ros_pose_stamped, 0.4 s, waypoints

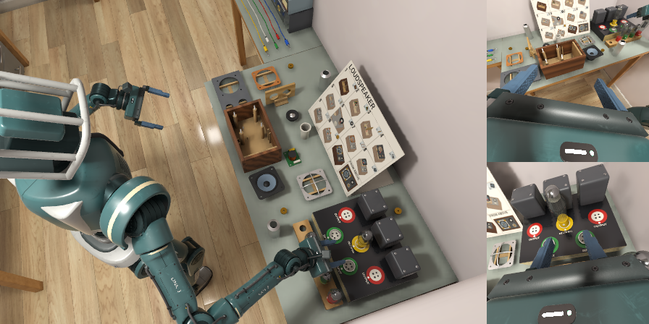R 333 -665 156, 66 -48 -59, -58 -81 0, 56. L 385 71 305, 48 -74 -48, -88 -43 -21, 110. Base. Camera 8 -662 1351, 32 32 -89, 58 -81 -9
right_pose: {position: {x: 0.3327, y: -0.6645, z: 0.1564}, orientation: {x: 0.848, y: -0.273, z: 0.432, w: 0.142}}
right_gripper: {position: 0.0561}
left_pose: {position: {x: 0.3847, y: 0.0706, z: 0.3046}, orientation: {x: 0.700, y: -0.498, z: 0.477, w: 0.188}}
left_gripper: {position: 0.1100}
base: {forward: 0.0000, left: 0.0000, turn_left: 0.000}

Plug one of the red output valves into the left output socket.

right_pose: {position: {x: 0.2452, y: -0.6470, z: 0.1458}, orientation: {x: 0.829, y: -0.315, z: 0.432, w: 0.165}}
left_pose: {position: {x: 0.3847, y: 0.0707, z: 0.3043}, orientation: {x: 0.700, y: -0.498, z: 0.477, w: 0.188}}
base: {forward: 0.0001, left: 0.0000, turn_left: 0.000}
